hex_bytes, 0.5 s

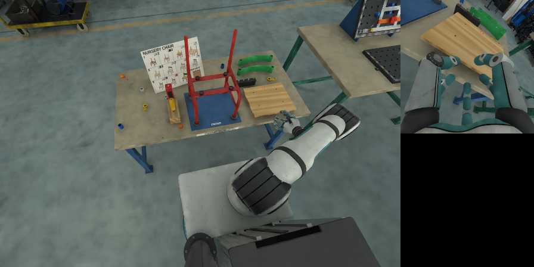R 527 949 624, -26 41 87, 93 36 11, 55, tips 0 -36 146, 34 -11 147, 21 29 147, -21 29 147, -34 -11 147. Base. Head -12 62. Camera 1033, 0 88 47, 100 0 0

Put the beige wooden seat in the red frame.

7828CD9A47AC94E756A6F800800800800800800800800800800800800800800800800800800800800
